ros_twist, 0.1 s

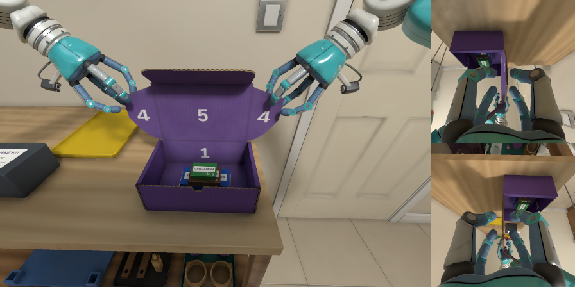R 521 -132 185, 6 61 -79, -71 59 39, 35, tips 0 -24 123, 23 0 123, 0 24 123, -24 0 123. L 524 194 190, 6 -62 -78, 73 57 -39, 34, tips 0 24 123, 23 0 123, 0 -24 123, -24 0 122. Base. Head 0 36. Camera 164 0 332, 81 0 -58, 0 -100 0

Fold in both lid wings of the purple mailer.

right_twist: {linear: {x: 0.012, y: 0.017, z: -0.024}, angular: {x: 0.02, y: 0.04, z: 0.00}}
right_gripper: {position: 0.034}
right_thumb: {thumb_x: 0.000, thumb_y: 0.000, thumb_z: 0.000}
right_index: {index_x: 0.027, index_y: 0.000, index_z: 0.003}
right_middle: {middle_x: 0.000, middle_y: 0.024, middle_z: 0.008}
right_ring: {ring_x: -0.026, ring_y: 0.000, ring_z: 0.008}
left_twist: {linear: {x: 0.017, y: -0.021, z: -0.023}, angular: {x: -0.01, y: 0.05, z: -0.04}}
left_gripper: {position: 0.023}
left_thumb: {thumb_x: 0.000, thumb_y: 0.000, thumb_z: 0.000}
left_index: {index_x: 0.017, index_y: 0.000, index_z: 0.003}
left_middle: {middle_x: 0.000, middle_y: -0.011, middle_z: 0.008}
left_ring: {ring_x: -0.012, ring_y: 0.000, ring_z: 0.008}
cmd_vel: {linear: {x: 0.000, y: 0.000}, angular: {z: 0.00}}
head: {pan: 0.00, tilt: 0.00}
